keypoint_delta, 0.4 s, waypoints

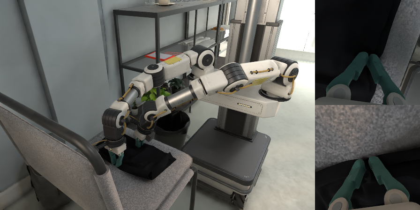R -171 610 641, -4 100 -6, -81 0 58, 6. L -88 606 748, -29 94 18, 58 2 82, 0. Camera 1075, -1 49 87, 100 2 0

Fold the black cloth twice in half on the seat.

R501502499502499498495499503 L511502515500500502500500502
